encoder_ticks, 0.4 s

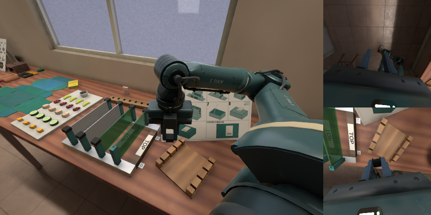R joints 81 65 -65 136 -82 106 111, 311 -241 177, 1 -4 -100, -64 -77 3, 23. L joints 103 87 -84 115 -81 107 -134, 342 417 218, 0 0 -100, 30 -95 0, 35. Torso joints 400. Base. Camera 100 -52 493, 65 -48 -59, -60 -80 0
2967,2784,1304,3595,1112,3257,3308,23,3220,3041,1097,3356,1124,3270,528,35,400,0,0,2048

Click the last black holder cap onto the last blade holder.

3114,2547,1132,3438,1100,3203,3543,0,3218,3039,1106,3352,1128,3277,528,35,395,0,0,2048
